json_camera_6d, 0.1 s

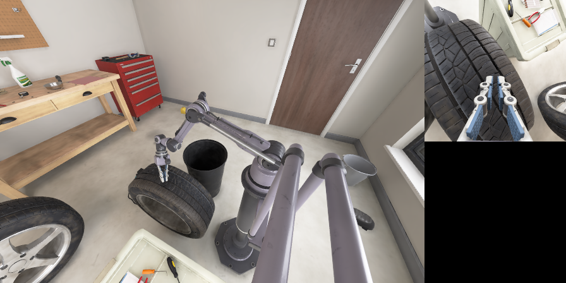R -285 218 838, 2 98 21, -79 14 -59, 8. Camera 1396, 0 -76 -64
{"arm": {"position": [-0.285, 0.218, 0.838], "rotation": [0.610, 0.157, -0.776, -0.792, 0.145, -0.593], "gripper": 0.008}}

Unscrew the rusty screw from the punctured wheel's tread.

{"arm": {"position": [-0.284, 0.219, 0.837], "rotation": [0.610, 0.159, -0.776, -0.792, 0.146, -0.593], "gripper": 0.009}}
